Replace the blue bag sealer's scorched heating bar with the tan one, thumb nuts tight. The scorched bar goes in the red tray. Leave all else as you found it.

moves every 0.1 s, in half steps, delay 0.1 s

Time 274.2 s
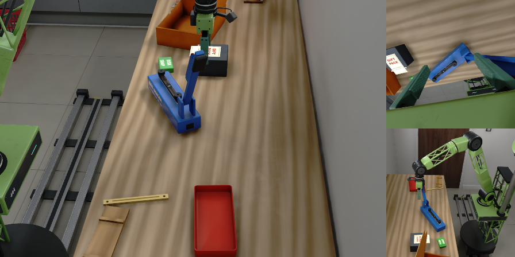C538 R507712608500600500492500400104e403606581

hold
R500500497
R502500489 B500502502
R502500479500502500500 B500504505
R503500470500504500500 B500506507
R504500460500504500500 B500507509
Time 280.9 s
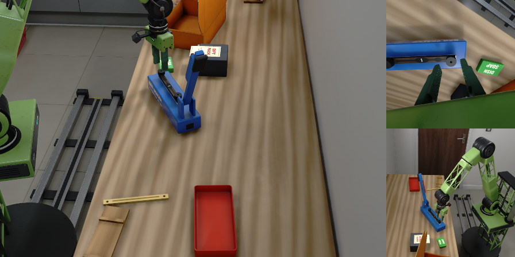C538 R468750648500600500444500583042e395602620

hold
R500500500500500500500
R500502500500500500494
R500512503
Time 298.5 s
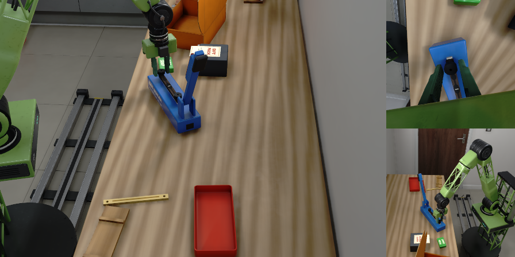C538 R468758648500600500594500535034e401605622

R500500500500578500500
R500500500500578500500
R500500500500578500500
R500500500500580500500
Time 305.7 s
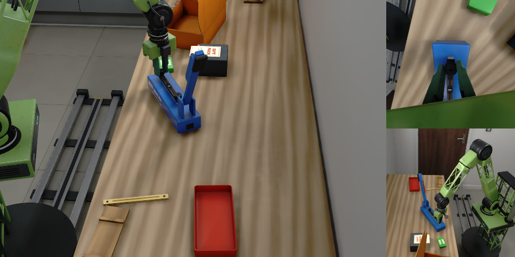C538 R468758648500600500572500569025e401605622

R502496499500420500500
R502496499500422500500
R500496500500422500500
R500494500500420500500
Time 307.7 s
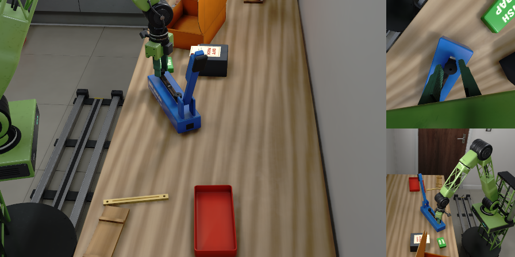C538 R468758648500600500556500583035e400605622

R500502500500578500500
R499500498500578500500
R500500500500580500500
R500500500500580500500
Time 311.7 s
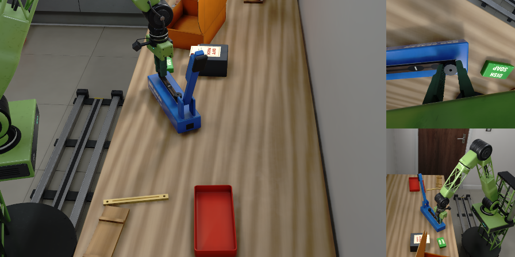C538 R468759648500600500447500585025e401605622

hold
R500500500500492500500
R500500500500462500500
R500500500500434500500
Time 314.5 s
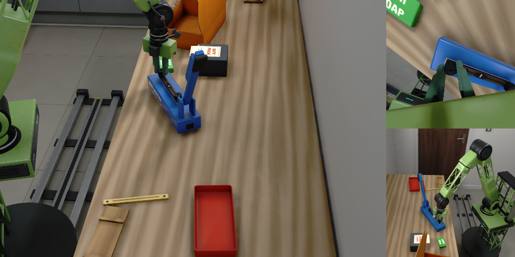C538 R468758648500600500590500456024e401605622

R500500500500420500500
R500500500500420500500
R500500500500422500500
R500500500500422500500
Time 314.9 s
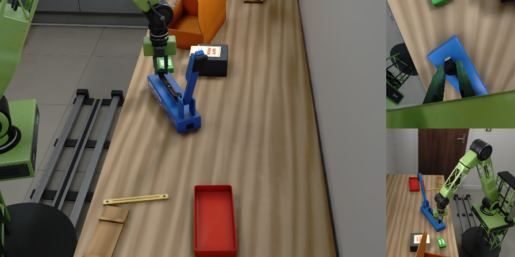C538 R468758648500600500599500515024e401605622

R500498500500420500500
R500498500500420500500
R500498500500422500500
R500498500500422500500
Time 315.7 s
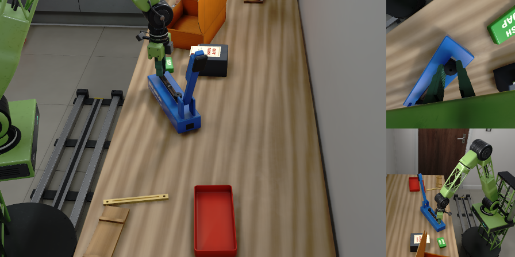C538 R468758648500600500521500598024e401605622

R500494500500434500500
R500494500500464500500
hold
hold
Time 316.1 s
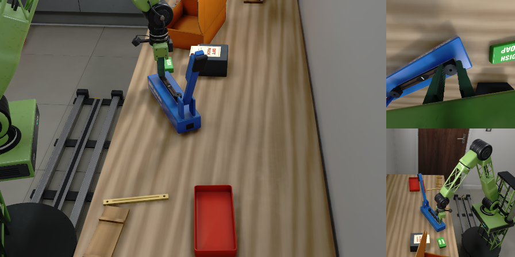C538 R468758648500600500483500599024e400605622

R500494500500500500510
hold
hold
hold
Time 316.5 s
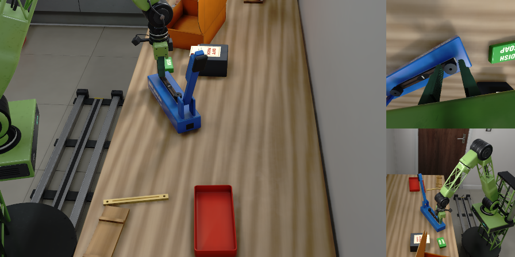C538 R468757648500600500483500599034e400605622

R500502500500502500500
R500502500500526500500
R500502500500558500500
R500500500500576500500
R500500500500580500500
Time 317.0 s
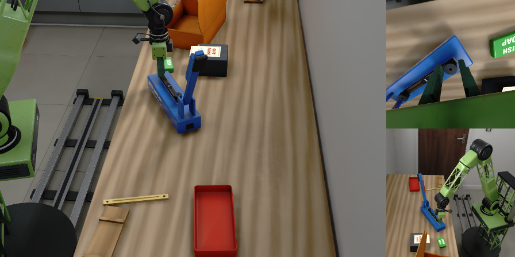C538 R468758648500600500505500600034e400605622

R500500500500578500500
R500500500500578500500
R500500500500580500500
R500500500500580500500
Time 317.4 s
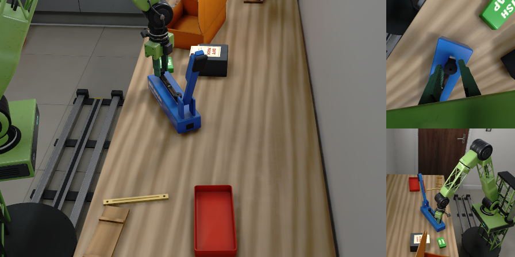C538 R468758648500600500554500584034e400605622

R500500500500578500500
R500500500500578500500
R500502500500578500500
R500500500500580500500
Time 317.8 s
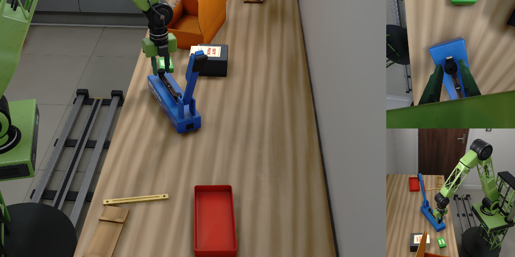C538 R468758648500600500595500531034e400605622

R500500500500580500500
R500500500500578500500
R500500500500578500500
R500500500500578500500
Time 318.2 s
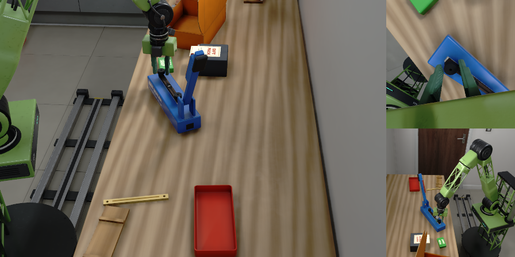C538 R468758648500600500596500472034e400605622

R500500500500580500500
R500500500500582500500
R500500500500582500500
R500502500500582500500
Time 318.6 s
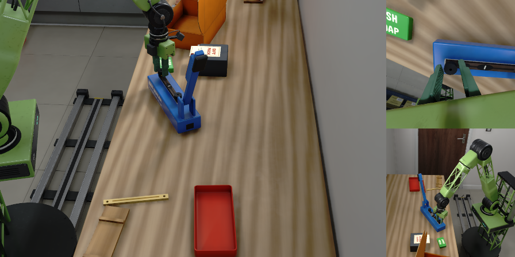C538 R468758648500600500562500422034e400605622

R500500500500582500500
R500500500500582500500
R500500500500582500500
R500500500500582500500
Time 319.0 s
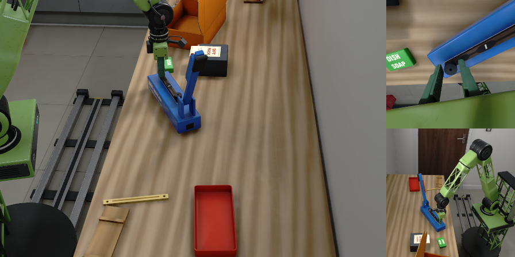C538 R468758648500600500505500400034e401605622

R500500500500580500500
R500500500500578500500
R500500500500578500500
R498500501500580500500
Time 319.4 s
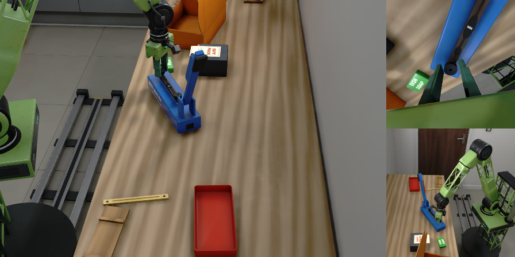C538 R468758648500600500446500416034e401605622

R500502500500580500500
R500502500500578500500
R500500500500578500500
R500500500499578498500
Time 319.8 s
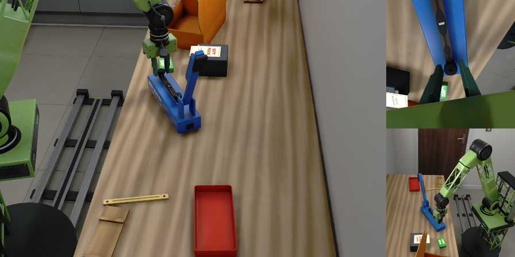C538 R468758648499600500408500461034e401605622

R500500500499580498500
R500500500500580500500
R500500500500578500500
R500500500500578500500
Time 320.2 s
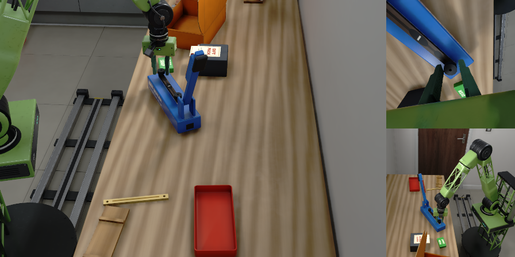C538 R468758648500600500402500520034e401605622

R500500500500578500500
R500500500500580500500
R500500500500574500500
R500500500500544500500
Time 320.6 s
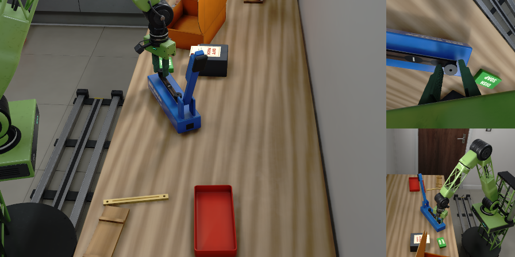C538 R468758648500600500431500572034e401605622

R500500500500516500500
hold
R500500500500500500481
hold
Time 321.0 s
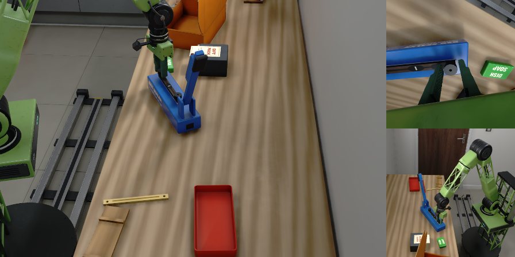C538 R468758648500600500447500585034e401605622

hold
hold
hold
hold
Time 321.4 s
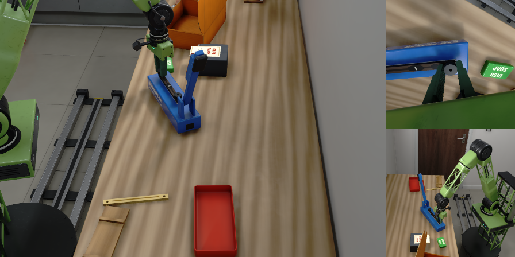C538 R468758648500600500447500585025e401605622

R500500500500494500500
R500500500500466500500
R500500500500436500500
R500500500500422500500
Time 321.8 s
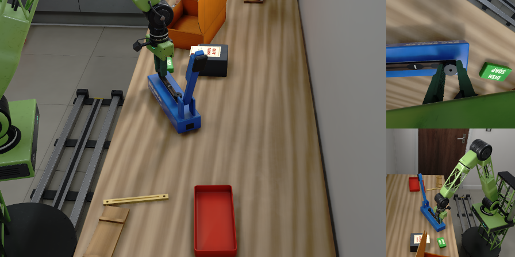C538 R468758648500600500438500579025e401605622

R500500500502420499500
R500500500502420499500
R500500500500420500500
R500500500500420500500
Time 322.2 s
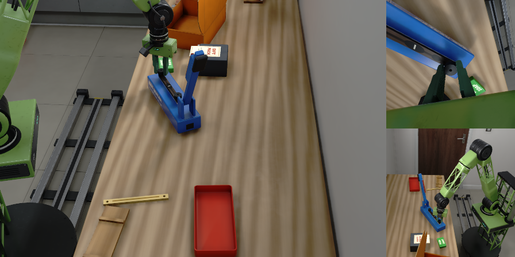C538 R468758648500600500405500530025e401605622

R500500500500420500500
R500500500500422500500
R500500500500422500500
R500500500500420500500
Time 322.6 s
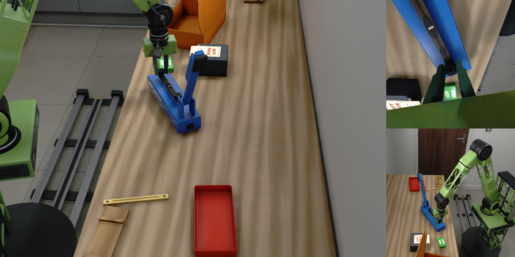C538 R468758648500600500405500470025e401605622

R500500500500420500500
R500498500500420500500
R500498500500420500500
R500498500500420500500
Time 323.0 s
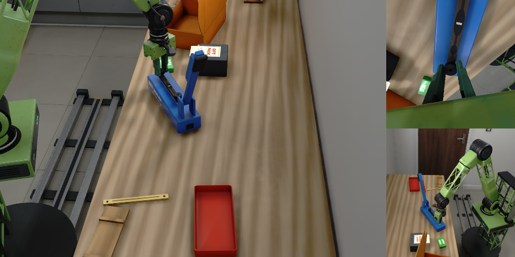C538 R468758648500600500439500421025e401605622

R500498500500420500500
R500496500500420500500
R500496500500420500500
R500496500500422500500
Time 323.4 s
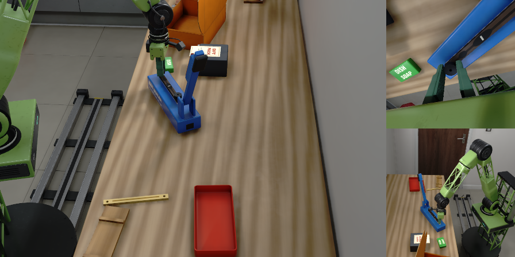C538 R468758648500600500495500400025e401605622

R500494500500422500500
R500494500500432500500
R500494500500464500500
R500494500500490500500
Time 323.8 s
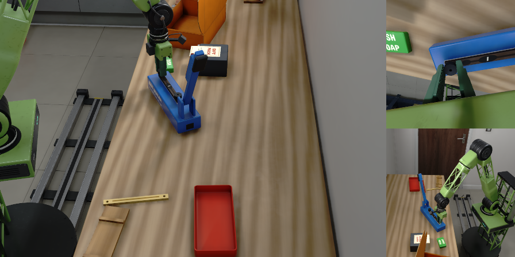C538 R468758648500600500545500411025e401605622

hold
hold
R500494500500466500500
R500494500500430500500
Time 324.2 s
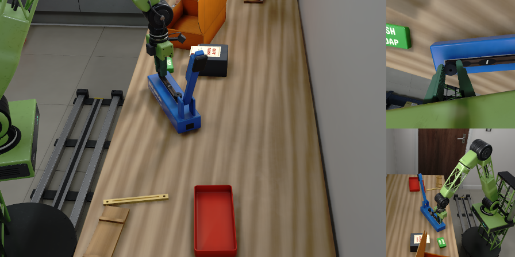C538 R468758648500600500553500415025e401605622

R500494500500418500500
R500494500500418500500
R500494500500418500500
R500494500500420500500
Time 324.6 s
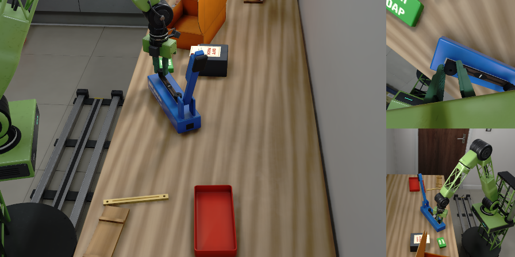C538 R468758648500600500591500458025e401605622

R500494500500420500500
R500494500500418500500
R500494500500418500500
R500494500500418500500
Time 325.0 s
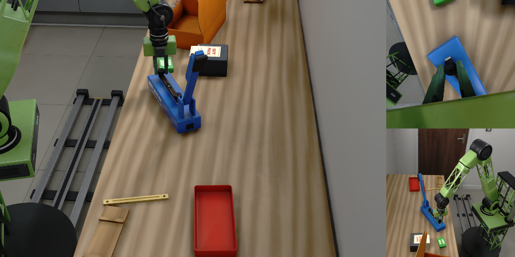C538 R468758648500600500598500518025e401605622

R500494500500418500500
R500494500500418500500
R500494500500418500500
R500494500500418500500
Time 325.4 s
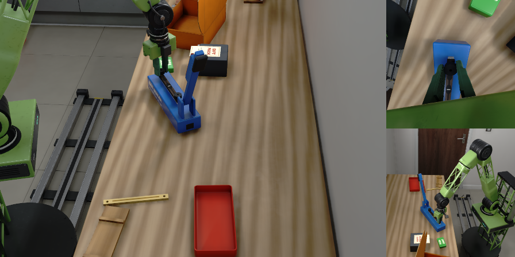C538 R468758648500600500575500567025e401605622

R500494500500418500500
R500494500500418500500
R500494500500418500500
R500494500500434500500
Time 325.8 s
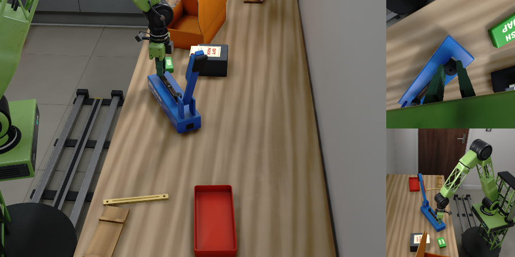C538 R468758648500600500514500599025e401605622

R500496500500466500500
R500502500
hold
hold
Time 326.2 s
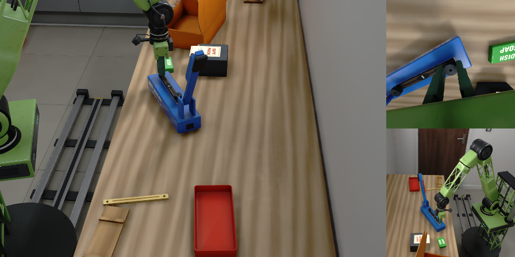C538 R468758648500600500483500599025e400605622

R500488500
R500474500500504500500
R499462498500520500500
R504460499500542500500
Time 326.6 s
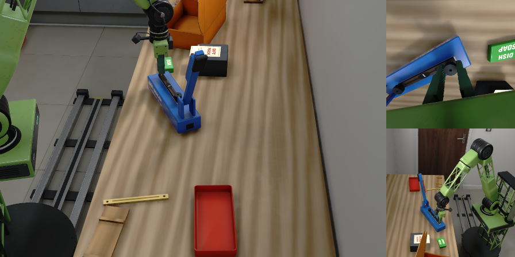C538 R468755648500600500484500599025e398604621

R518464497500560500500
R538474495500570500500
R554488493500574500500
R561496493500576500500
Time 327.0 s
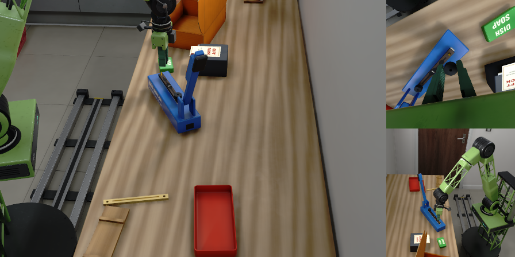C538 R473747647500600500526500597026e396602619

R565498491500576500500
R563500492499574498500
R563504492499574498500
R559508493500574500500
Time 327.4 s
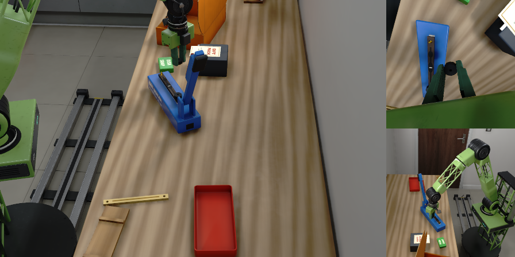C538 R486747646500600500574500567025e404606619

R549518492500576500500
R537530496500576500500
R522544497500574500500
R512554499499574498500
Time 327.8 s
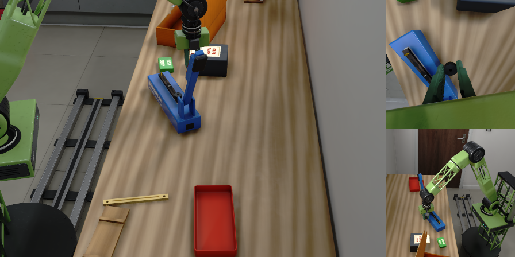C538 R497751644499600500599501516025e414611620

R503560500499576498500
R500564500500576500500
R499564498500574500500
R500560500500572500500
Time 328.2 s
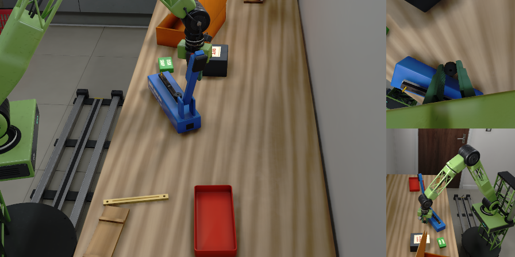C538 R498764644500600500592500460025e422617622

R500550500500558500500
R500538500500540500500
R500524500502520499500
R500518500
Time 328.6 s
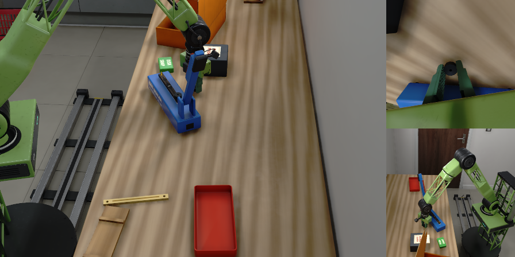C538 R498775644500600500566500425025e429622624

R500510500500500500500
hold
hold
R500502500500500500511
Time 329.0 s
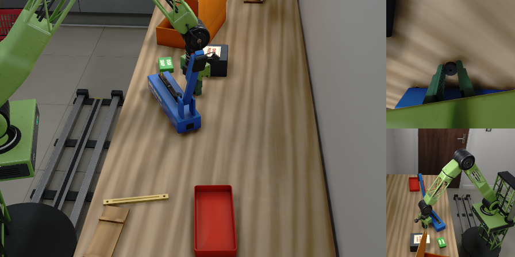C538 R499777644500600500564500423025e430623624

hold
hold
hold
hold
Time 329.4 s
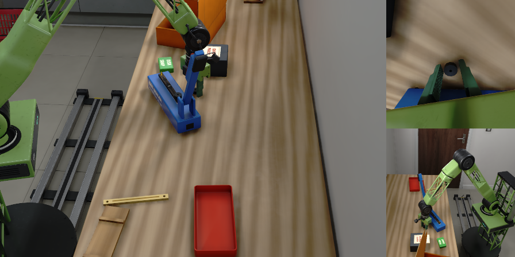C538 R499777644500600500564500423036e430623624

R500500500
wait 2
R500488500
R500476500500504500500
R500466500500520500500
R500462500500540500500
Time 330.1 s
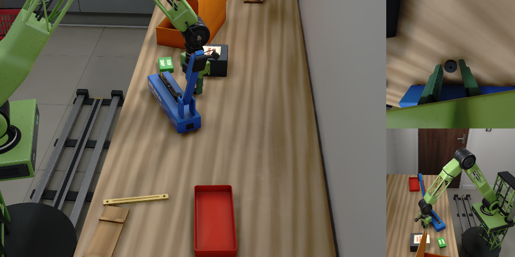C538 R498774644500600500561500421036e428622624

R500458500500558500500
R500452500500570500500
R500452500500576500500
R500452500500576500500
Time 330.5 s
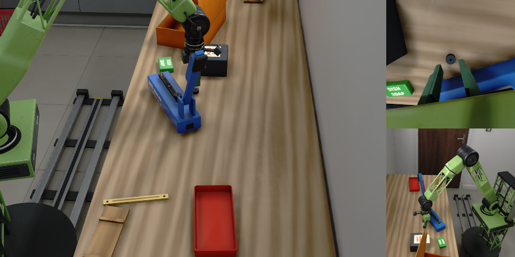C538 R499764644500600500520500402036e423617622

R500452500500576500500
R499454498500576500500
R498458494500576500500
R496462488500576500503
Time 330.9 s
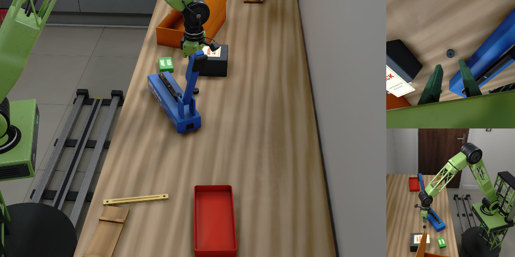C538 R498754644500600500462500407036e417613620

R492470481500576500500
R489478474500576500500
R487486468500576500500
R483492463501576502500
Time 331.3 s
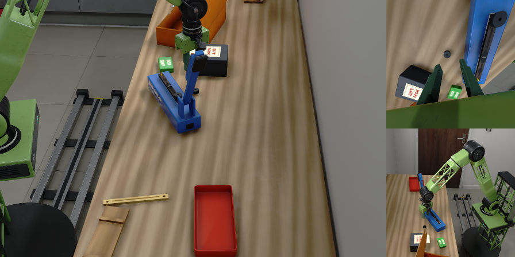C538 R496747639500600500418500443039e412610617

R483496458500576500500
R480496455500576500500
R479498456500576500500
R482500454500576500500
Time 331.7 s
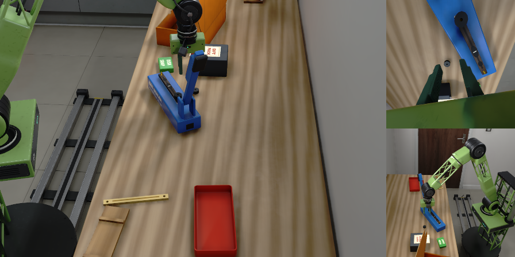C538 R492747630500600501400500498039e408607612

R481502457500576500500
R480502455500576500500
R480500455498576501500
R480502455498576501500
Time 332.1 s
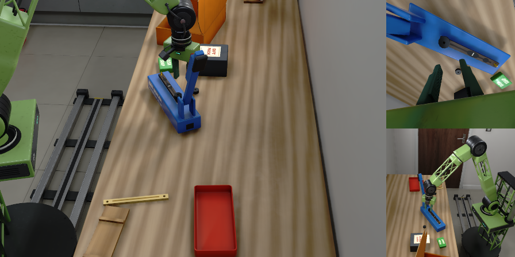C538 R488747620500600500415500553039e405605607

R483508458500576500500
R484512464500574500500
R492516479500560500500
R497516492500542500500
